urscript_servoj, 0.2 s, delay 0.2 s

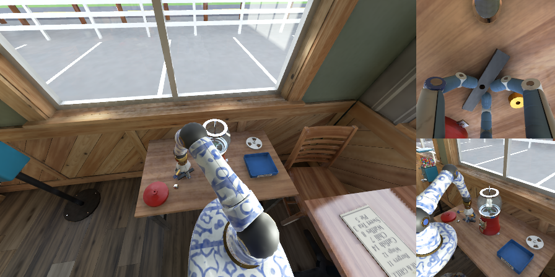R joints -28 65 2 90 -2 25 2, 488 244 1, 0 1 -100, 88 48 0, 23, tips 0 -24 132, 13 10 131, -15 10 131. Torso joints 581. Base. Head -7 49. Camera 18 142 882, 66 -8 -75, -12 -99 0
servoj([-0.4936, 1.1353, 0.0267, 1.5655, -0.0392, 0.4378, 0.0385])
rq_move(214)
set_thumb([0.000, -0.024, 0.132])
set_index([0.013, 0.010, 0.131])
set_middle([-0.015, 0.010, 0.131])
set_torso([0.581])
set_base([0.000, 0.000, 0.0000])
set_head([-0.1215, 0.8486])

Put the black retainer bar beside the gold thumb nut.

servoj([-0.4930, 1.1327, 0.0265, 1.5681, -0.0395, 0.4379, 0.0380])
rq_move(205)
set_thumb([0.000, -0.027, 0.132])
set_index([0.016, 0.012, 0.131])
set_middle([-0.018, 0.012, 0.131])
set_base([0.000, 0.000, 0.0001])
